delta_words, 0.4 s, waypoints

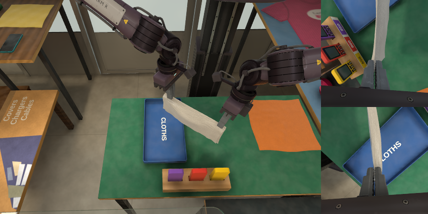R 37 587 463, 9 99 -10, -60 -3 -80, 2. L 204 590 344, -24 95 -20, 58 30 76, 2. Base. Camera 1539, 0 82 57, 100 0 0

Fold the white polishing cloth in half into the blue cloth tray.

R left 47 down 5 away 27 tipnear 1 cw 23 tipleft 2 close 1 L left 105 down 4 near 30 tipnear 6 cw 23 tipleft 6 close 2
